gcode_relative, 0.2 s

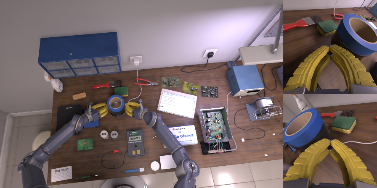R 670 215 59, 20 88 -44, 78 -42 -47, 0. L 613 340 61, 80 -32 -50, -11 -91 40, 0. Camera 322 -41 1312, 35 15 -93, 39 -92 0

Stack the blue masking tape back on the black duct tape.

T1 G91 G1 X-0.3 Y-0.9 Z22.2
T2 G91 G1 X-0.2 Y0.0 Z21.7 A0.0 B0.0 C0.0 S0.2
